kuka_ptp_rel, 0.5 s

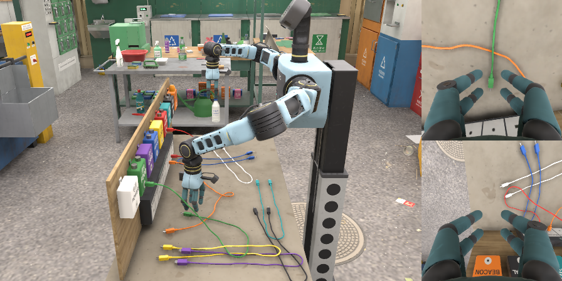R joints 92 80 -80 119 -85 99 129, 400 -331 1116, 2 0 -100, -1 100 0, 30, tips 19 -23 131, 19 23 131, -19 24 131, -19 -23 131. L joints 97 62 -125 101 -92 60 114, 452 323 908, 1 0 -100, 25 97 0, 30, tips 18 23 131, 19 -23 131, -19 -23 131, -19 24 131. Torso joints 787. Base. Camera 346 1466 1657, 3 -91 -40, -100 -3 -1

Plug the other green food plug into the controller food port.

L: PTP_REL {A1 -0.69, A2 -0.35, A3 -0.09, A4 -0.44, A5 -0.43, A6 -0.79, A7 -0.37}
L: GRIP(29.6)
